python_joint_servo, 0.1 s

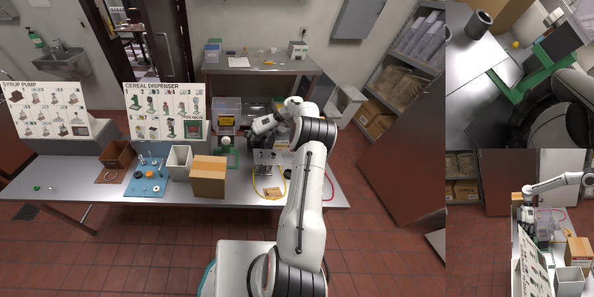R joints 14 54 61 -112 -93 76, 735 -26 79, 17 7 -98, -18 98 4, 16, tips 22 48 176, 34 85 178, 9 86 178, -14 58 81, -31 59 74. Torso joints 472. Base. Camera 22 158 778, 68 2 -73, 3 -100 0
arm.servo_j([0.247, 0.945, 1.071, -1.954, -1.628, 1.335])
arm.gripper.move(0.016)
arm.move_thumb(0.022, 0.048, 0.176)
arm.move_index(0.034, 0.085, 0.178)
arm.move_middle(0.009, 0.086, 0.178)
arm.move_ring(-0.014, 0.058, 0.081)
arm.move_little(-0.031, 0.059, 0.074)
torso.move(0.472)
base.move(0.000, 0.000, 0.000)

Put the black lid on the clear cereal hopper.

arm.servo_j([0.233, 0.901, 1.082, -1.914, -1.581, 1.318])
arm.gripper.move(0.001)
arm.move_thumb(0.023, 0.065, 0.171)
arm.move_index(0.032, 0.078, 0.176)
arm.move_middle(0.009, 0.077, 0.175)
arm.move_ring(-0.015, 0.060, 0.080)
arm.move_little(-0.030, 0.059, 0.072)
